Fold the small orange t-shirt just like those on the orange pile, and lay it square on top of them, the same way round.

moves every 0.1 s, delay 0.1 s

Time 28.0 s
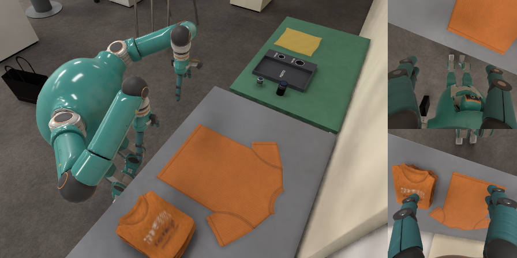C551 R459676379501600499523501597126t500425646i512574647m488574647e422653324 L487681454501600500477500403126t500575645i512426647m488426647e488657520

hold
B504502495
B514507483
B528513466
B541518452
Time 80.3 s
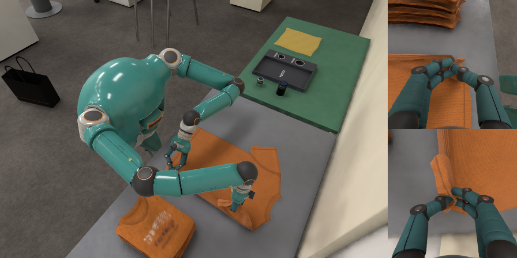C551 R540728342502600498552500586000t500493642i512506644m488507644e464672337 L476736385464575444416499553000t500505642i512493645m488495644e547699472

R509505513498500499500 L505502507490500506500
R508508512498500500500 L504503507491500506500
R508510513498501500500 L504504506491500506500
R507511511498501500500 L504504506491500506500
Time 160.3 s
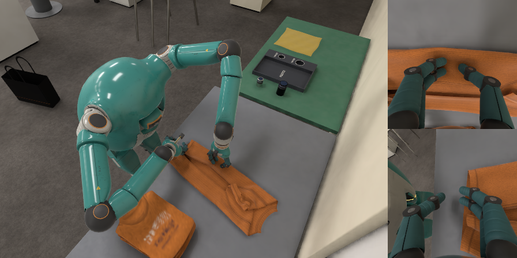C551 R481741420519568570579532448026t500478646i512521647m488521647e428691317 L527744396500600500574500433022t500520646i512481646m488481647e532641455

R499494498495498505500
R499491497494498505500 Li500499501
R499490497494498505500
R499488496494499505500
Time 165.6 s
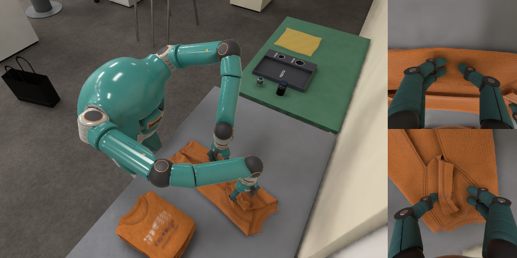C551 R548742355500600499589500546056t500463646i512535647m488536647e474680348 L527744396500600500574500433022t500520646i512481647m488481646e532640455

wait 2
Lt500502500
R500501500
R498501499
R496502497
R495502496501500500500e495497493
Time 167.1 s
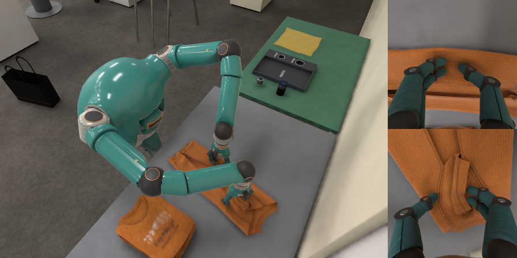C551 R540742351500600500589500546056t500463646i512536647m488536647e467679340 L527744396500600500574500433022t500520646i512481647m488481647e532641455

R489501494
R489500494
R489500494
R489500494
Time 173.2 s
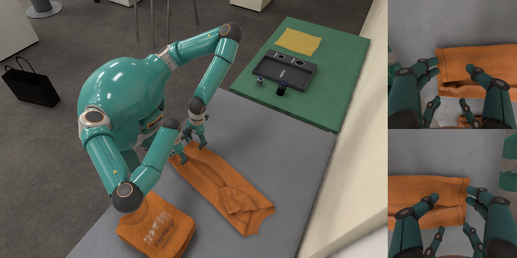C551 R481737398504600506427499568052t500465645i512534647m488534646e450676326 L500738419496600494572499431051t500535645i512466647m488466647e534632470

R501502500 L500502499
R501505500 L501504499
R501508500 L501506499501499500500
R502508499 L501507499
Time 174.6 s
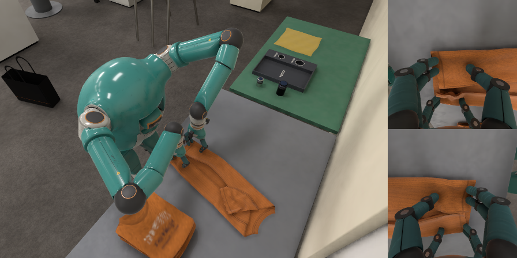C551 R482744398503600505427499568052t500465645i512534647m488534646e451680327 L501743418496600496573500432052t500535645i512466647m488466647e535635467

R500503500 L500503500
R500503500 L500503500
R500503500 L500504500
R500503500 L500504500
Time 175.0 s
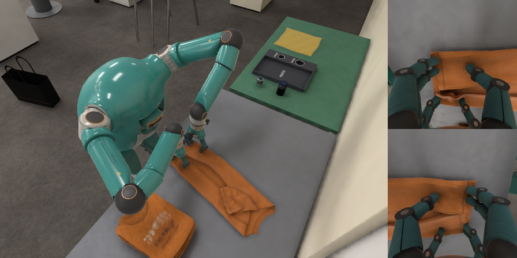C551 R482744398503600505427499569052t500465645i512534647m488534646e451681327 L501744418496600496573500432052t500535645i512466647m488466647e535636466

R500503500 L500504500
hold
R500503500
Lm500499500
Rm500501500 Li500499501
Rt500500501
Ri500501501
Lm500499500
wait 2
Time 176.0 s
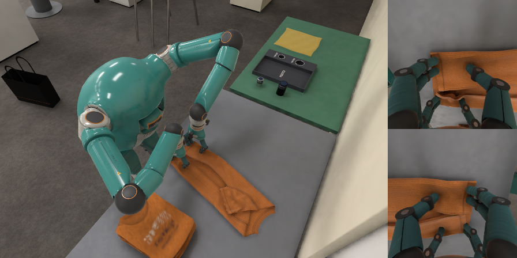C551 R482745398503600504427500569052t500465646i512534647m488534646e451681327 L501745418496600497573500432052t500535645i512466646m488466646e535636466

Rt500503500i500498500m500498500 Lt500497500i500502500m500502500
Rt500508498i500494499m500494499 Lt500491499i500507499m500507499
R500502500t500514497i500490498m500490499 Lt500485497i500511498m500511498
R500502500i500490498 Lt500486497i500512498m500512498
Rt500511498i500490499m500491499 L500502500t500488497i500511499m500511498
R500502500t500505500i500494500 L500502500t500495500i500506501m500506500
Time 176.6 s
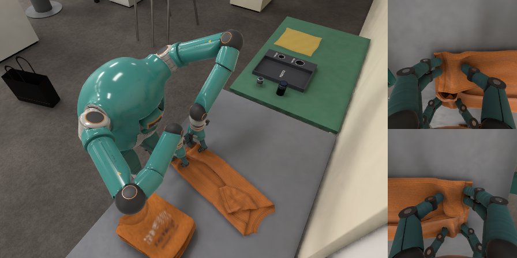C551 R482745398503600504427499568033t500476643i512526645m488527646e451681327 L501745418496600496573500432031t500523643i512475644m488475645e535637466

R500502500t500501501i500497501m500497500 Lt500499501
R500502500 L500503500i500500501m500500501
R500503500m500500501 Lt500502501i500500501m500500501
Rt500498501 L501503500t500502501i500499501m500499501
Ri500501501m500501501 Lt500503501
Rt500495502i500503502m500503501 Lt500505502i500496502m500496501
Rt500493502i500506502m500505501 Lt500508502i500493502m500493501
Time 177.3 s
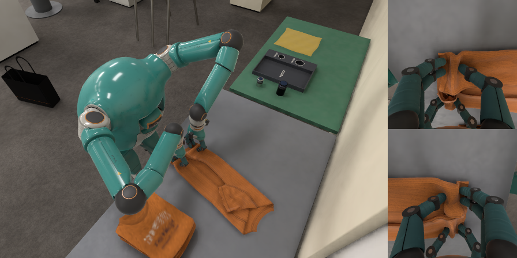C551 R482745398503600505427499568025t500480644i512521645m488522646e451681327 L501745418496600496573500432023t500520644i512480645m488480645e535637465

Rt500492502m500505501 Lt500508502i500493502
R500503499t500492501i500507502m500505501 Lt500508501i500492501m500493501
R500503499t500493501i500507502m500505501 Lt500507501i500492502m500494501
Rt500494501i500507502 L500503501t500507501i500492502m500494501
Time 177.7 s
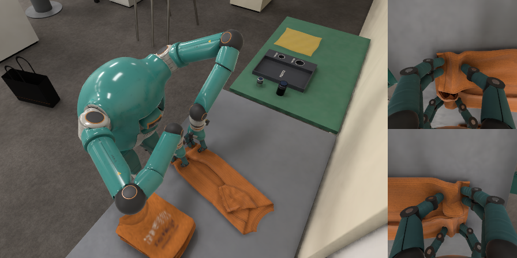C551 R482745398503600505427499568034t500474645i512524646m488526646e451681327 L501745418496600496573500432034t500526645i512476645m488475646e535637465

R500503500t500495500i500507501 Li500492502
Rt500501500i500500501m500498500 Lt500499500i500499501m500500501
Rt500507499i500496500m500494499 Lt500490498i500506499m500507499
R500502500t500513497i500491498m500490497 Lt500482495i500512497m500513497
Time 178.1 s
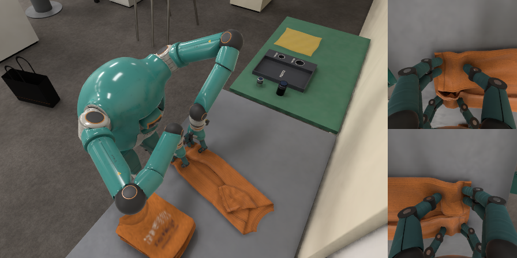C551 R482745398503600505427499568038t500471645i512526646m488527647e451681327 L501745418496600496573500432039t500529645i512474646m488473646e535636465

Rt500516495i500488497m500487496 Lt500479493i500515496m500516495
R500503499t500516495i500487497m500487497 Lt500483494i500514497m500515496
Rt500508498i500492499m500493499 Lt500492498i500508499m500508499
Rt500501501i500497501m500498501 L500502500t500500502i500503501m500502501
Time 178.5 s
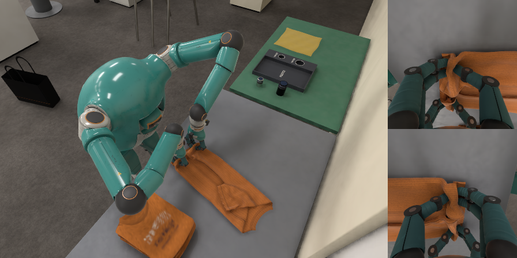C551 R482746398503600505427499568010t500487641i512514643m488514643e451682327 L501745418496600496573500432005t500509639i512487643m488488642e535637465

R500502500t500499502i500500501 Lt500503503i500500502m500499502
Rt500498502i500501501m500501501 L501503500t500504503i500499502m500498502
R500503500t500498502 Li500498502
Rt500497502i500502502m500502502 Lt500503502m500498502
Lt500503502i500498502m500497502
Rt500497501i500503502m500502501 Lt500504502i500497502
Rt500496501i500505502m500504501 Lt500506502i500495502m500495501
R500503499t500494501i500507502m500506501 Lt500508502i500493502m500493502
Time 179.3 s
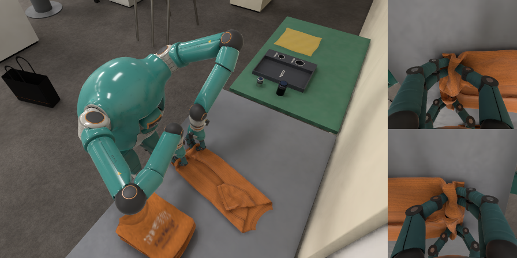C551 R482745398503600504427499568012t500485644i512513645m488515645e451682327 L501745418496600496573500432009t500513643i512487644m488487645e535637465

Rt500494502i500507502 L500503500t500508502i500492503m500492502
R500503500t500494502i500508502m500505501 Lt500508502i500491503m500492502
Rt500495501i500508502m500505501 Lt500507502i500491503m500493502
Rt500498501i500504502m500501501 Lt500504502i500494503m500496502
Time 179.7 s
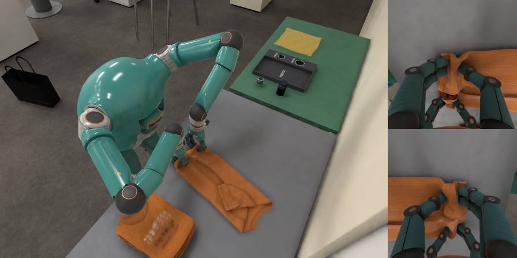C551 R482745398503600504427499568021t500480645i512517645m488519646e451681327 L501745418496600496573500432020t500520645i512484645m488482646e535637465

R500503500t500501500i500500501m500499500 Lt500502501i500496502m500498501
Rt500506499i500497500m500495499 L500503501t500496499i500501500m500502499
Rt500510497i500494499m500492498 Lt500492497i500504499m500506498
R500502499t500516494i500489497m500488496 Lt500487495i500508497m500509497
R500502499t500515494i500488496m500488496 L501503501t500484493i500512496m500513496
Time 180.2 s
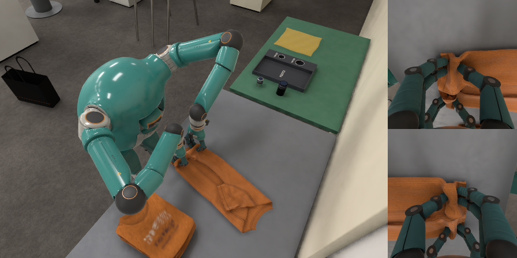C551 R482745398503600505427499568012t500486643i512515645m488515645e451681327 L501745418496600496573500432015t500516644i512485645m488484645e535637465

Rt500515494i500487496m500488496 Lt500481491i500515494m500515494
R500502500t500513494i500489496 L500502500t500485493i500513496m500513495
R500503500t500511495i500491497m500491497 L500503500t500486494m500511496
Rt500509497i500492498m500492498 Lt500488495i500511497m500510497
Rt500507497i500494498m500494498 Lt500489495i500509497m500509497
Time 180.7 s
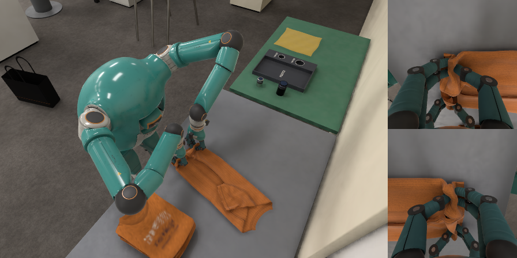C551 R482746398503600505427499568005t500490643i512511644m488512645e451682327 L501745418496600496573500432003t500510642i512490644m488490644e535637465

Rt500506498i500495499 L501504500t500490496i500508497m500508497
Rt500512495i500490497m500490497 Lt500486494i500511496m500511496
Rt500513494i500489496m500489496 L501503500t500485493i500512496m500512495
Rt500519490i500484494m500484494 Lt500482491i500515495m500515494
Rt500521489i500483493m500483493 Lt500481490i500516494
Lm500516493
Rt500522488m500483492 Li500516493
Ri500483492
R500502500
L500503500
R500503500
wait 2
R500500499 L501500500
R500497499 L501497500
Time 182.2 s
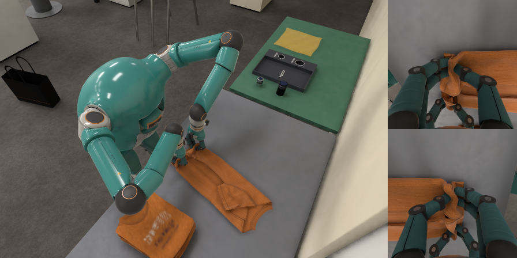C551 R482745398503600505427499568004t500490643i512510645m488510645e451682327 L501745418496600496573500432003t500510642i512490644m488490644e535637465

R501494499 L502494499
R501492499 L502492499
R502492498 L502491498t500480489
R502491498499500500500 L502491498
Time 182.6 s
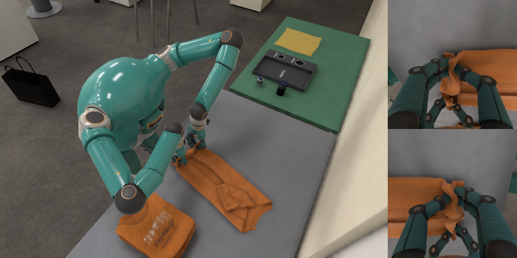C551 R482743398503600505427499569003t500491643i512510645m488510645e451680326 L502743418496600496573500432003t500510642i512490644m488490644e535636467

R503490497 L503490497
R504490497 L504489496i500517493m500516493
R505489495 L505489495
R507488494 L506489494
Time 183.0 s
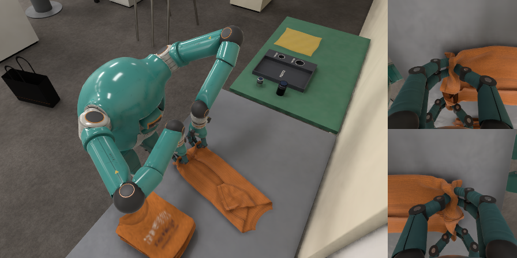C551 R484739396503600504427500569003t500491643i512510645m488510645e451677326 L503738417496600496573500432003t500510642i512490645m488490644e535634469

R508488493 L508488492
R509488492 L509487492
R510487490 L510487491
R511486490500500499500 L511487490
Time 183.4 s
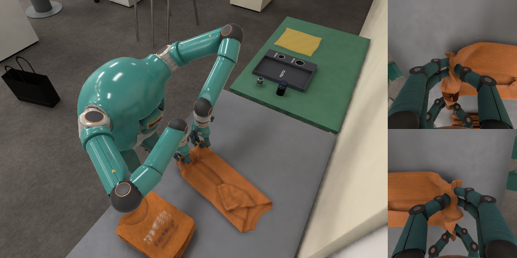C551 R487734393503600504427499569003t500491643i512510645m488510645e449674326 L506733414496600496573500432002t500510643i512490645m488491645e535633472

R512486489 L512487489
R512487489 L512487488
R513487489 L513487488
R513486488500501500500 L513487488
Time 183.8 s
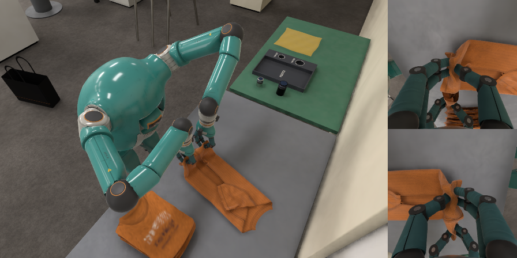C551 R491728389504600504427500569003t500491643i512510645m488510645e448671325 L510728410496600496573500432002t500510643i512490645m488491645e536633473

R512486488 L512486488500501500500
R512486489499500499500 L512485488
R512485489499500499500 L512485489499500499500
R512484489499501499500 L513485488499500499500
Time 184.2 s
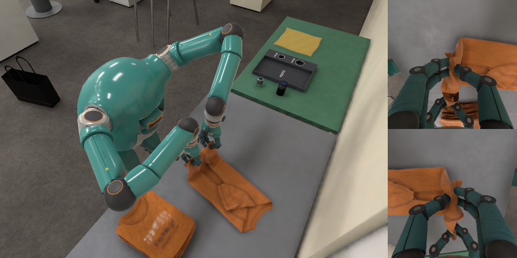C551 R497722384504600504428500569003t500491643i512510645m488510645e447669325 L516721404496600497572501431002t500510643i512490645m488491645e536633472

R513484488 L513484487499501499500e496496497
R513485488499500499500e500489502 L513485488
R513487488499500499500 L513487487
R513489488499501499500 L513489487499500499500
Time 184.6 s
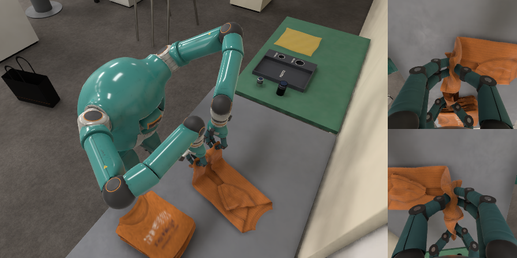C551 R502715379505600503428502570003t500491643i512510645m488510645e447665325 L522715399497600496572499431002t500510643i512490645m488491645e535632471

R514492487 L514493487
R514494486499500499500 L515495486499501499500
R515498485498500498500 L515498485498501499500
R515500485498501498500 L515500484498500498500
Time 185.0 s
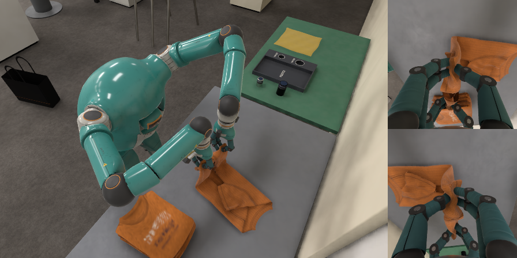C551 R507711374505600502429503570003t500491643i512510645m488510645e447664326 L527711394498600495572498430002t500510643i512490645m488491645e534634468

R515502484498501498500 L516501483498500498500
R516502484498501498500 L516502483498501498500
R516502484498500498500 L515503484498500497500
R515503485498500498500 L514504485498500497500
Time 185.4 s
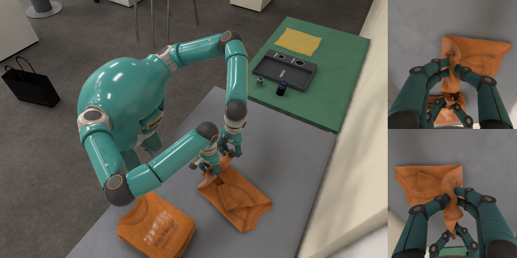C551 R515711366508600499430507571003t500491643i512510645m488510645e448664326 L535711386500600492571494430002t500510643i512490645m488491645e535637464

R513506486498500497500 L514506486498500498500
R512509487498501497500 L513508486498500498500
R512511487498501498500 L512511487498500498500
R512514487498500498500e503504501 L511514488498501498500
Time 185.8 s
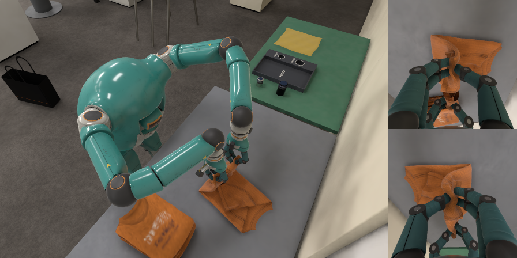C551 R521714360511599496430511571003t500491643i512510645m488510645e449666326 L541713380504599489571490430002t500510643i512490645m488491645e534641459

R511516488498500498500e501504500 L511516488498501498500
R510515489498500498500 L511517489498500498500
R510516489 L510516489498500498500
R510516490498501498500 L510516489498500499500
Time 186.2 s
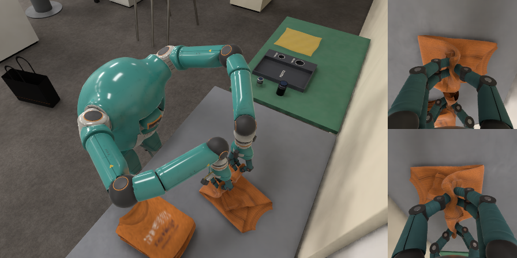C551 R526720355514599493431514571003t500491643i512510645m488510645e450668327 L546720375506599487570486430002t500510643i512490645m488491645e535646455

R510515490 L509515489498500499500
R509513490498500498500 L509513490498500498500
R509512490 L509512490498500498500
R508511491499500498500 L509512491498500498500
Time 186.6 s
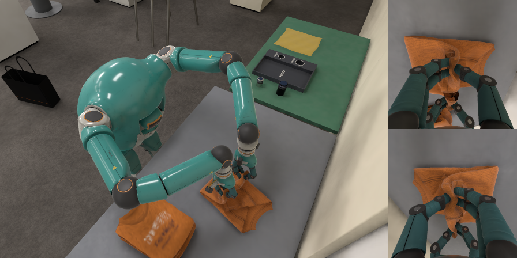C551 R530726350516598491432517571003t500491643i512510645m488510645e452672327 L550726370508598485570483430002t500510643i512491645m488491645e535651451

R508511492499501498500 L508511491t500479489
R508510492498500498500 L508510491499500499500
R508510492 L507510492498500499500m500516493
R507510492499500499500 L507510493i500517492
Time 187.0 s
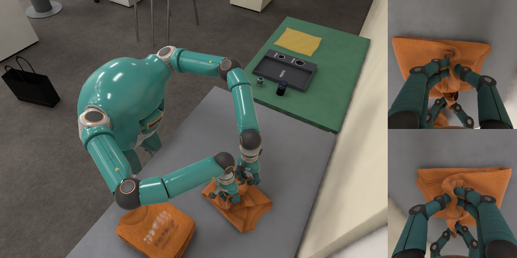C551 R533731346518598489432520571003t500491643i512510645m488510645e453675328 L554731366510598483569481431002t500510643i512491645m488491645e534656447

R506509493499501499500 L507510493499501498500
R506509494499501498500 L506509493
R506508494499500498500 L505508493499500499500
R506508494499500499500 L506508494498500499500
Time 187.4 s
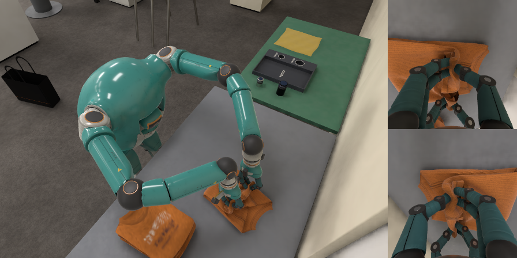C551 R536735343519597488433522571003t500491643i512510645m488510645e454677328 L556735363512598481568478430002t500510643i512491645m488491645e533660445

R505507495499500499500 L506507495
R504507495 L504506496
L502504497
R501501499499500500500
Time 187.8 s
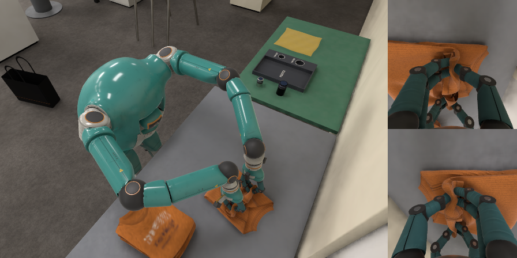C551 R538738341520597487433524570003t500491643i512510645m488510645e455679329 L559738361512597479568477431002t500510643i512491645m488491645e533664443

hold
hold
hold
hold
R501500499i500483493 L501500499
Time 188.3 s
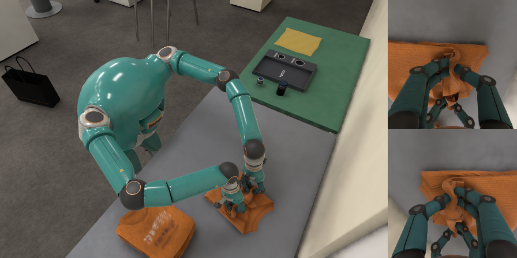C551 R539738341520597486433524570003t500491643i512510645m488510645e455679329 L559738360512597479568477431002t500510643i512491645m488491645e532664442

R502501499t500514493i500489495m500489495 L501500499499500499500t500485492i500511495m500511495
R502501499500500499500t500501499i500500499m500500499 L501501498t500499499i500500499m500499500
R502500498499500499500t500492502i500507502m500507502 L502500498499500499500t500507502i500493502m500492502
R502500497t500487502i500511502m500511502 L502500497499500499500t500512502i500488502m500488502
